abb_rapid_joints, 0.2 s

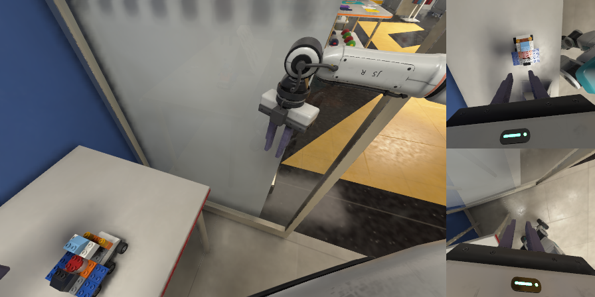R joints 96 55 -94 106 -86 90 -69, 449 -259 178, 0 1 -100, -87 -50 0, 28. L joints 94 86 -77 135 -78 102 -163, 293 335 232, 0 0 -100, -56 -83 0, 44. Torso joints 394. Base. Head -15 47. Camera 147 -21 563, 66 -18 -73, -26 -97 0
T_ROB_R: MoveAbsJ [95.6,54.5,-93.7,105.7,-86.4,89.6,-68.7], vmax, fine, tool0;
T_ROB_R: g_MoveTo 27.6;
T_ROB_L: MoveAbsJ [93.5,85.8,-76.5,135.2,-77.8,101.7,-163.1], vmax, fine, tool0;
T_ROB_L: g_MoveTo 43.5;
Set_torso [393.9];
Set_base [0.0,0.0,0.0];
Set_head [-15.0,47.0];

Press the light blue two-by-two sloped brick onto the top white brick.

Stop;
